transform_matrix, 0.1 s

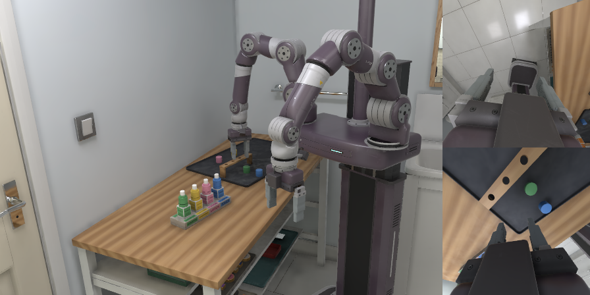R 149 -462 115, 1 0 -100, -95 31 -1, 49. L 482 172 212, 0 0 -100, 0 -100 0, 94. Base. Camera 1182 909 742, -53 -78 -32, -82 58 -5
right matrix: -0.313 -0.950 0.011 0.149 -0.950 0.313 -0.003 -0.462 0.000 -0.011 -1.000 0.115; gripper: 0.049
left matrix: 1.000 0.000 -0.003 0.482 0.000 -1.000 0.001 0.172 -0.003 -0.001 -1.000 0.212; gripper: 0.094
base: 0.000 0.000 0.000

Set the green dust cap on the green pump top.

right matrix: -0.056 -0.998 0.004 0.108 -0.998 0.056 -0.005 -0.487 0.005 -0.005 -1.000 0.093
left matrix: 1.000 0.000 -0.002 0.482 0.000 -1.000 0.002 0.172 -0.002 -0.002 -1.000 0.212
